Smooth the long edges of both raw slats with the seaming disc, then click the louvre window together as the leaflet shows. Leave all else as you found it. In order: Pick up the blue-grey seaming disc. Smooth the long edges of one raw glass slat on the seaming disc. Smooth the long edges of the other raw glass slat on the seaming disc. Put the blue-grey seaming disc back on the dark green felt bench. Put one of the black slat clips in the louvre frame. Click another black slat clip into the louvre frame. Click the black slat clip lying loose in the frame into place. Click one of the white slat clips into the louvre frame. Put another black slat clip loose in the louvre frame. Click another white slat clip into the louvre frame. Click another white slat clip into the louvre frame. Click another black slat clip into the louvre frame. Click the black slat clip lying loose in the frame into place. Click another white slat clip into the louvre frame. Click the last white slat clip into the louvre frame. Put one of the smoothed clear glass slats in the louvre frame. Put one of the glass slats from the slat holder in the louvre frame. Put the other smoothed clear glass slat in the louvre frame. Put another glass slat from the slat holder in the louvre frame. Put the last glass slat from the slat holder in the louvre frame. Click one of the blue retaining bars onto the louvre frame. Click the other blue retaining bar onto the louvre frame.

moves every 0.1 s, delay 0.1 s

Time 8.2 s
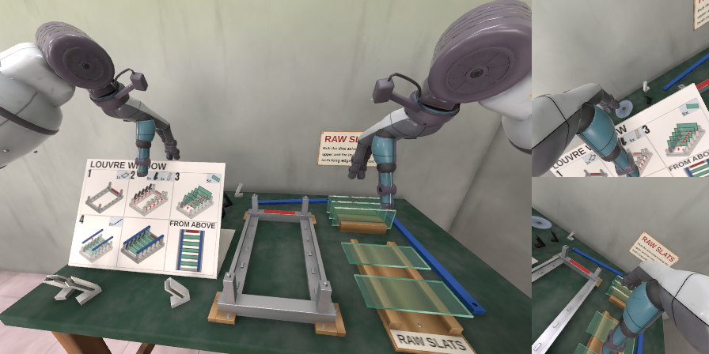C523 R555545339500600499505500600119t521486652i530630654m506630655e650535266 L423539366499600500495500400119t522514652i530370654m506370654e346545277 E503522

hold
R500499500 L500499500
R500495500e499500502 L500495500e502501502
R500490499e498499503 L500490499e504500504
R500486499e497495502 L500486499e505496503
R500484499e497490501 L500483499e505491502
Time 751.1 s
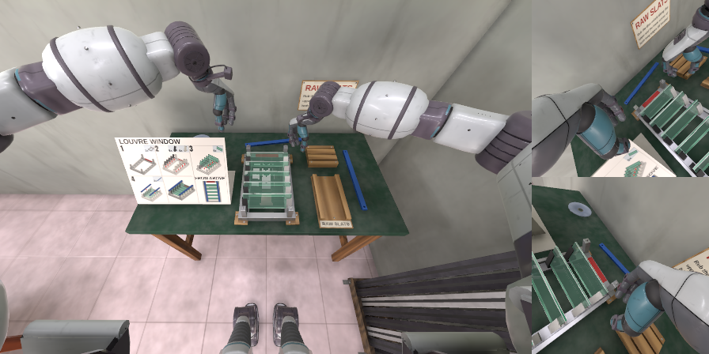C555 R537642391512597480449523583037t521529653i533587655m509587655e631563308 L462603384494597477480476405037t521471653i534413654m509413655e363550308 E500554

R550499488504481503500e535496464 L542501538505495499500
R550500489503481504500e531496464 L542502538505494499500
R550500490503482504500e528496465 L541505538505494499500
R550503489503482504500e524498467 L539513537505495500500
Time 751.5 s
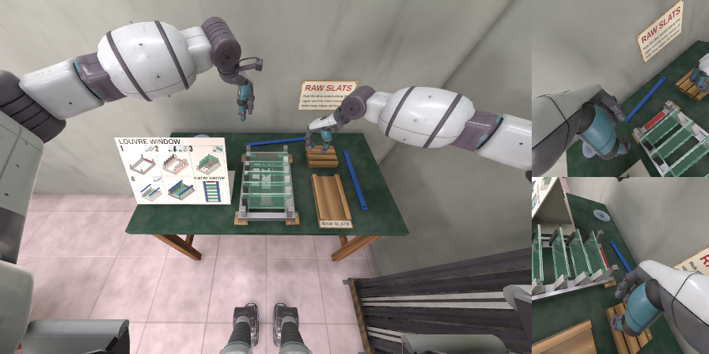C555 R555642388512599488430517569037t521529653i533587655m509587655e642561297 L477603398497598482487482403037t521471653i534413654m509413655e375551318 E500554

R549509488502481504500e521502470 L536525534505495500500
R548510490503481505500e517503473 L534531532506495500500
R546517490502481505500 L530540528506494500500
R545522490502481505500 L527543526506494500500e533520511
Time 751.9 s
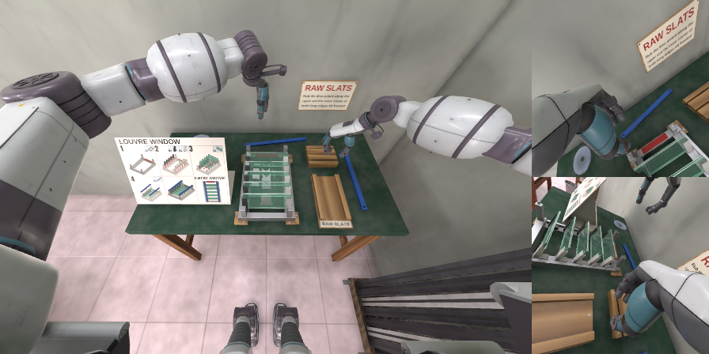C555 R575645383508600495413509549037t521529653i533587655m509587655e651561285 L491612412498599487494487401037t521471653i534413654m509413655e392555327 E500554

R543525491502481505500 L525545524506494500500e532521509
R541528491501481505500 L525547523505495500500e534523507
R541530491501481505500 L525548523505495500500e536525506
R539531492501481504500 L525547524506495500500e538524505
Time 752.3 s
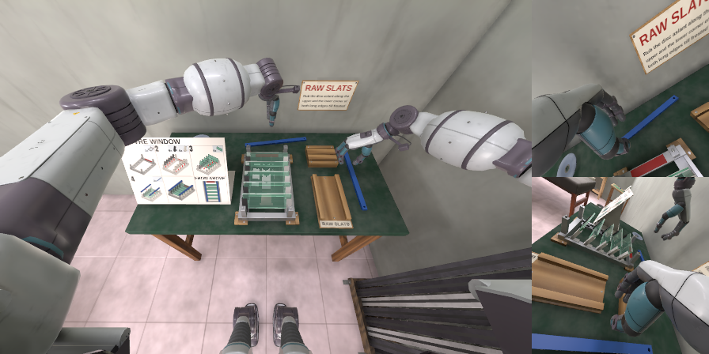C555 R594657379500600499402500521037t521529653i533587655m509587655e653568278 L504632424499600494503494400037t521471653i534413654m509413655e410566333 E500554

R536537492500482504500 L525548524506494500500e541525503
R528537495500485504500 L525547523506494500500e544525502
R517526497500491502500 L525547524505495500500e547524500
L524548523505495501500e550525498
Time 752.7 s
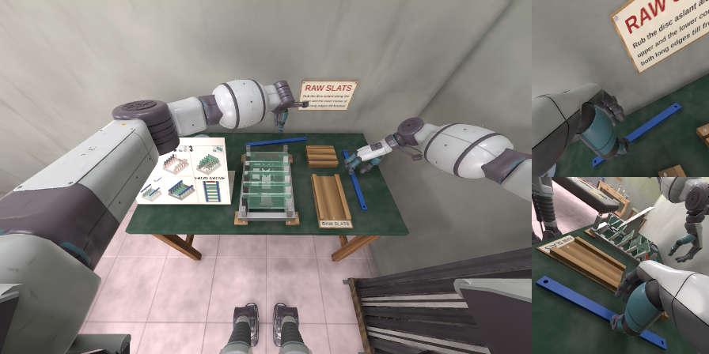C555 R605670377494600500400494501037t521529653i533586655m509587655e650574280 L513648433499600499510500401037t521471653i534413654m509413655e424573334 E500554

L520550519505495501500e550525495
L516548514505496501500e545524492
L508534508e528517494
L502515503503499500500
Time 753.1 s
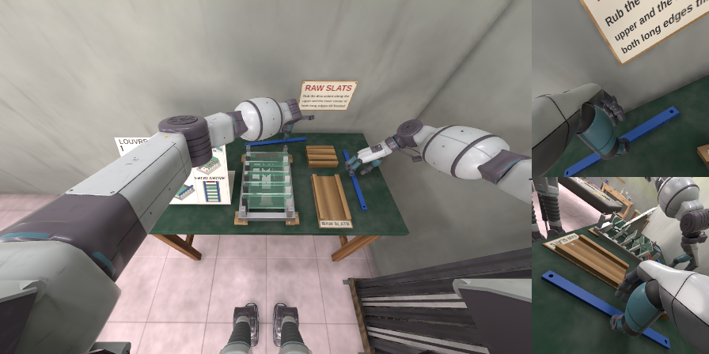C555 R606671377495600500400495500037t521529653i533586655m509587655e649575281 L521667441498600504516504401037t521471653i534413654m509413655e444582333 E500554

hold
hold
hold
hold
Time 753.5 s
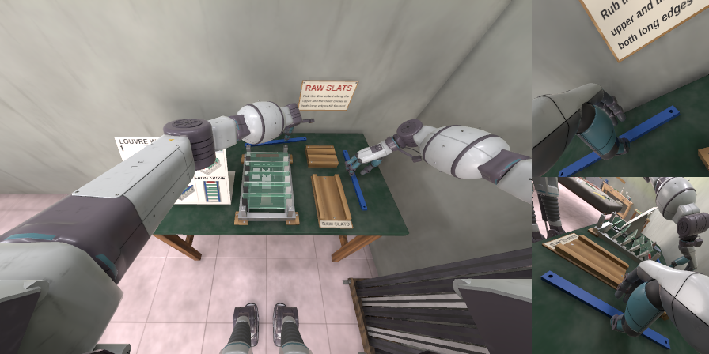C555 R606670377495600499400495500037t521529653i533586655m509587655e649575281 L521668441498600506517506402037t521471653i534413654m509413655e447584333 E500554

L501502500
R501501500 L500502500
hold
R500500500
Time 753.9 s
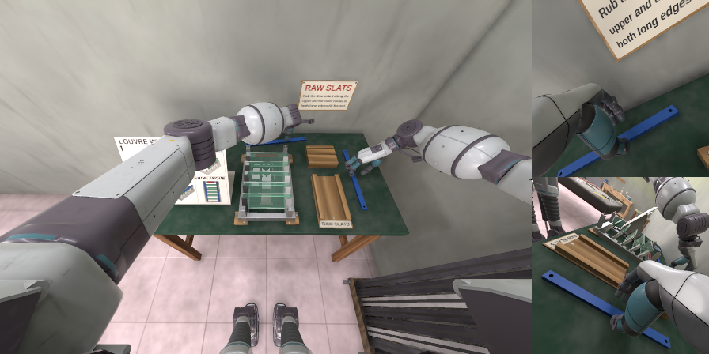C555 R606671377495600499400495500037t521529653i533586655m509587655e649575281 L521669441498600506517506402037t521471653i534413654m509413655e447584332 E500554

hold
hold
R499509500 L501510500
R498517500501499500500 L501518499
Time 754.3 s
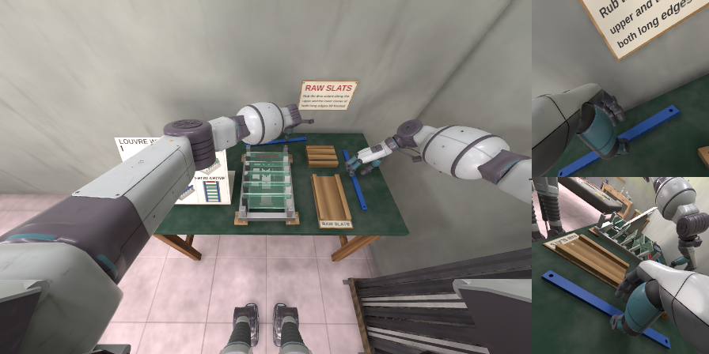C555 R606671377495600500400495500037t521529653i533586655m509587655e649575281 L521670441498600506517506402037t521471653i534413654m509413655e447585332 E500554

R498519500 L501520499
R499513501 L501512501
R500508501 L500507502
R499509499 L500510499
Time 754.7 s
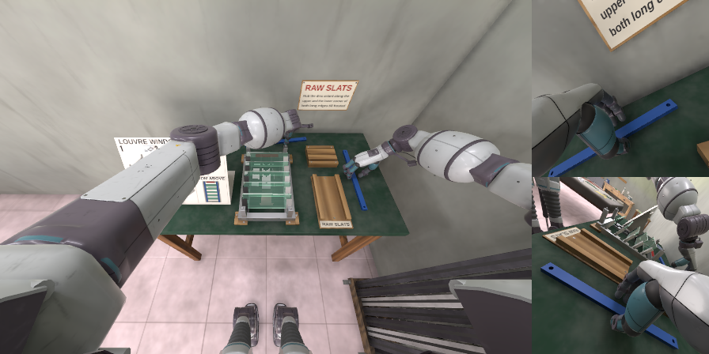C555 R605678377495600500400495499037t521529653i533586655m509587655e647579282 L521676441498600506516506402037t521471653i534413654m509413655e450588331 E500554

R500506499
L500505500
R500505500
hold
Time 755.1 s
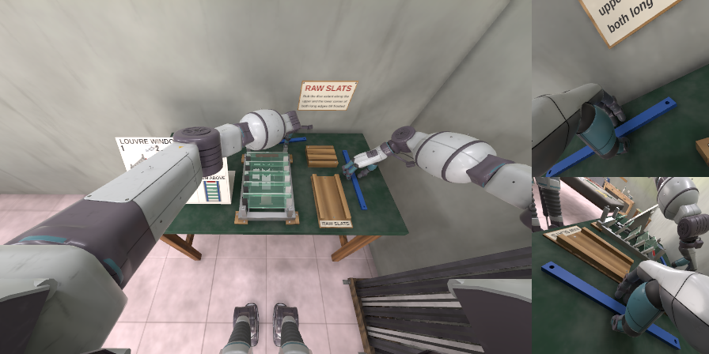C555 R605678378495600500400495499037t520529653i533586655m509587655e647579283 L521677441498600506516506402035t521469653i534413654m509413655e451589331 E500554

Rt501502501i500498500m500498500 Lt500500501m500502500
R500505501499500501500t501505501i500494500m500495500 L500505502502500501500t500497501i500504501m500506500
R500505501499501502500t501506500m500495500
Rt501507500i500494500m500495500 Lt500495500i500505500m500506500
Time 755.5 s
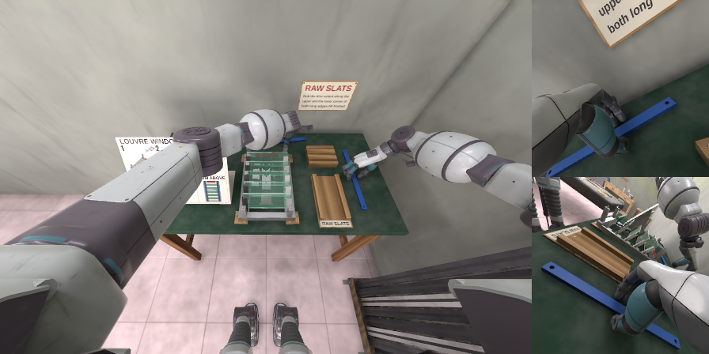C555 R605678378496600500400496500032t520530654i533582655m509582655e647579284 L522677442498600506516506402031t521468654i534416655m509418655e451589331 E500554

Ri500494500m500495500 Lt501494500i500506500m500506500
Rt502507500i500494500m500495500 Li500507500m500506500
Rt502509499i500499500m500495500 Lt501493500i500506500m500500499
Rm500495500 Lt501492499i500507499
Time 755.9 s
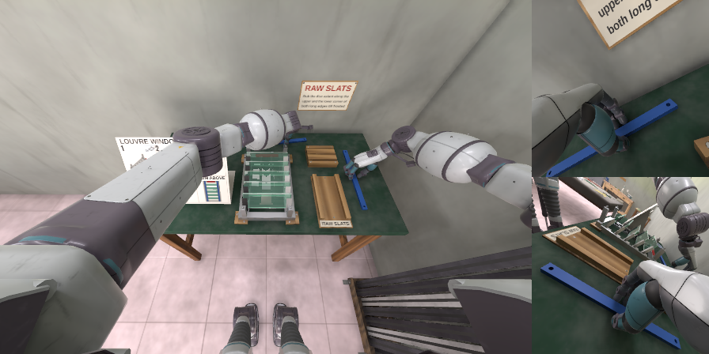C555 R605678378496600500400496500025t520531654i534576655m509577655e647579284 L522677441498600506516506401023t521467654i534423655m509423655e451589331 E500554

Rt502510499m500495500 Lt501491499i500507500
Rm500500499 Lt501490499i500506500
Rt501507498i500496499m500498498 Lt501491498i499502499m500502500
Rt502514496i499492498m500494497 Lt502483495i498505497m500506498
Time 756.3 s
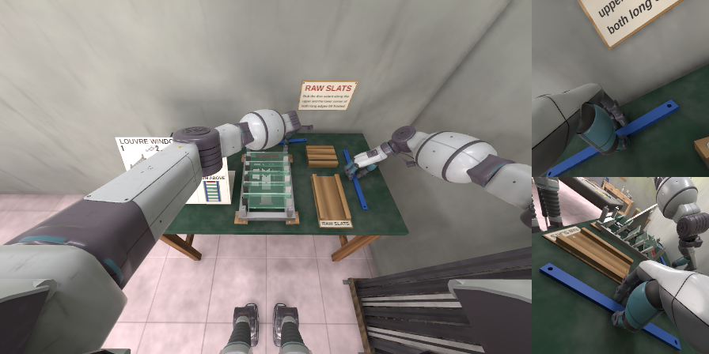C555 R605678378495600500400495500020t520536654i534577655m509576654e647579283 L522676441498600506516506402021t521466655i534428655m509421654e451589331 E500554

Rt503521494i499490497m499489496 Lt503475492i498508496m500509497
Rt503522493i499491497m499489496 Li498511496
Rt503523493 Lt503478493i498513495m499507497
L498502501
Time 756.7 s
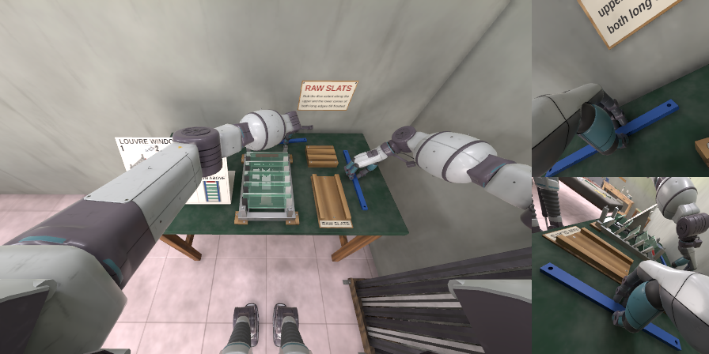C555 R605678377495600500400495500016t521537653i534574654m509574654e647579283 L521677441498600507516507402016t521462653i534426655m509425653e451589331 E500554

L496487497500504500500e479490505
L493469491500509500500
L489458484500514500500t503480494i498511497
L487462476499518500500m500508497
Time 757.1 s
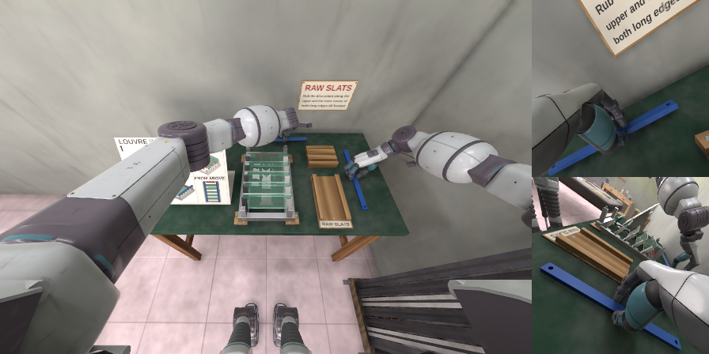C555 R605678377495600500400495500016t521537653i534574654m509574654e647579282 L519667437498600508506508400008t521455652i533429654m509424654e437583333 E500554

L485467472499520500500t502485495m500509496e441480500
L485468472499520500500t502485495i498510496m500511495e444477498
L484469472498520500500
L483471471498520500500
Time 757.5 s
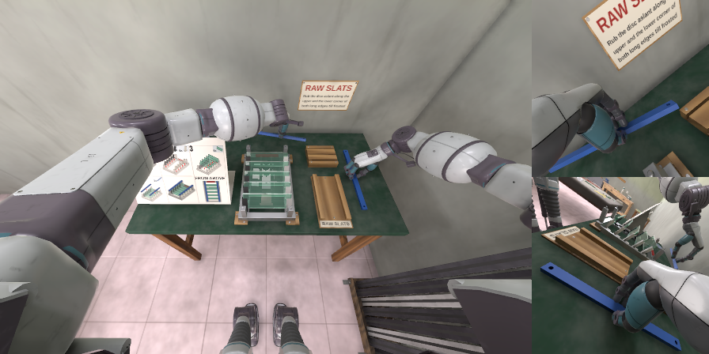C555 R605678377495600500400495500016t521537653i534574654m509574654e647579283 L513653426500600508478508403008t521454652i533429654m509423654e414575332 E500554

L482473469498520500500
L482476467498520500500e456478490
Rt501522493i498491497 L481481465498520500500e458478488
L480485464498520500500e459480486
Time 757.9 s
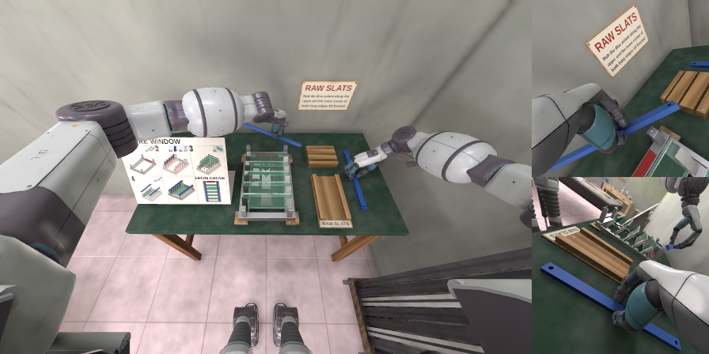C555 R605678377495600500400495500016t521537653i534574654m509574654e647579283 L506644413501600507452507412008t521454652i533429654m510423655e396567327 E500554

L479491462498520500500e461484485
L478495461498520500500m499512494
L478498461498520500500
L478500461498520500500
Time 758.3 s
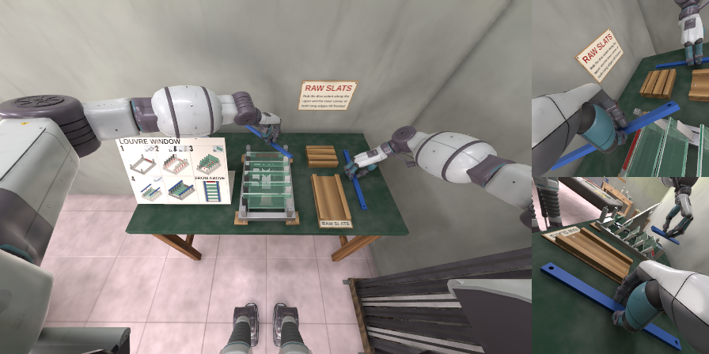C555 R605678377495600500400495500016t521538653i533574654m509574654e647579283 L498641397502600506430506429008t521455652i533429654m510423655e381562320 E500554

L478501461498520501500
L478501461498520501500e472487483
L478502461499520500500e474488482
L478504461499520500500e475492481
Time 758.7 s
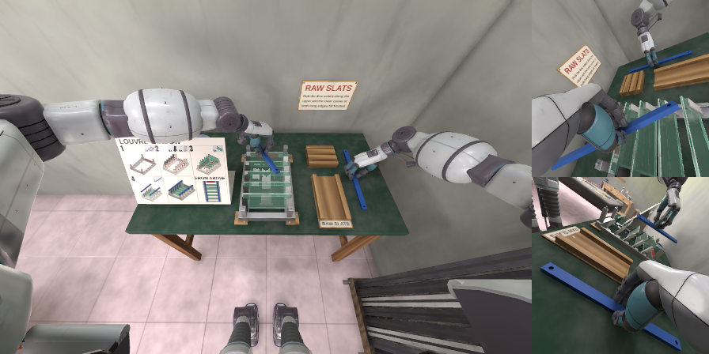C555 R605678377495600500400495500016t521538653i533574654m509574654e647579283 L489642381502600505413504451008t521455652i533429654m510423655e369558313 E500554

L478504461498519500500t504486496m498513494e477496481
L479505461498519501500e479500481
L479506461498520501500e480502481
L479508462499520501500e482505481
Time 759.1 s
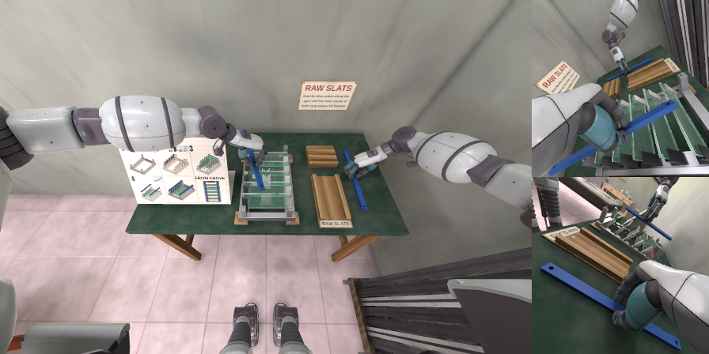C555 R605678377495600500400495500016t521538653i533574654m509574654e647579283 L480644365502600503403503476008t521456652i533429654m508424654e360557305 E500554

L480516464499519500500e485509483
L482521468499517500500
L489516480498511500500
L496506493
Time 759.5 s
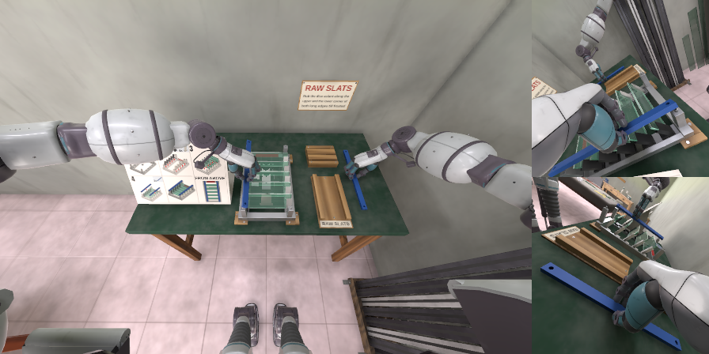C555 R605678377495600500400495500016t520537653i533574654m509574654e647579283 L474650352503600502400503498008t521456652i533429654m508425654e355561298 E500554

L500501500499501501500t502482494m500508496
hold
hold
hold
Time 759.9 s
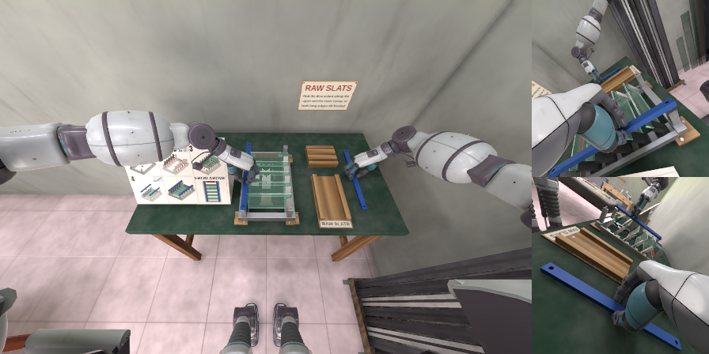C555 R605678377495600500400495500016t520538653i533574654m509574654e647579283 L474650352502600502400502499008t521455652i533428654m508424654e355561298 E500554

hold
hold
hold
L501500501
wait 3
L503498500499502505500
L506497501499502509500
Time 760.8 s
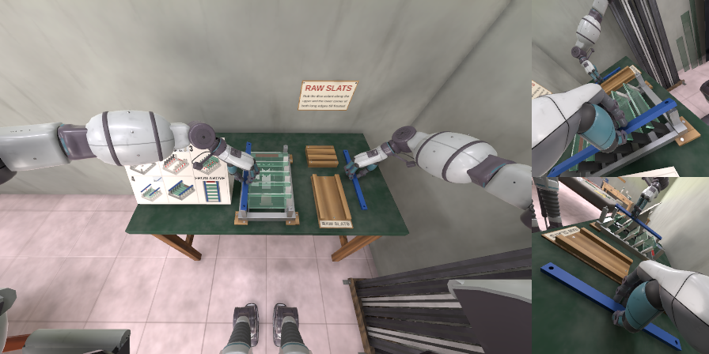C555 R605678377495600500400495500016t520538653i533574654m509574654e647579283 L474650352502600501400502499008t521455652i533428654m508424654e355561299 E500554

L506499501499502508500
L503502500
Rt501521494m499489495 L500505500500500501500
L499506500
